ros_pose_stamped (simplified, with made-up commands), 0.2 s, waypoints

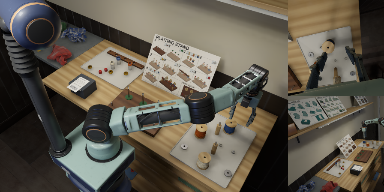R 579 -368 133, 0 0 -100, 5 -100 0, 71. Base. Camera -345 -496 1103, 56 43 -71, 60 -80 -1
pose: {position: {x: 0.5787, y: -0.3685, z: 0.1334}, orientation: {x: 1.000, y: 0.023, z: -0.001, w: 0.000}}
gripper: {position: 0.0708}
base: {forward: 0.0000, left: 0.0000, turn_left: 0.000}

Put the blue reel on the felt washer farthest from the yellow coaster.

pose: {position: {x: 0.5849, y: -0.3467, z: 0.1241}, orientation: {x: 1.000, y: 0.022, z: 0.000, w: -0.001}}
base: {forward: -0.0002, left: 0.0001, turn_left: 0.000}
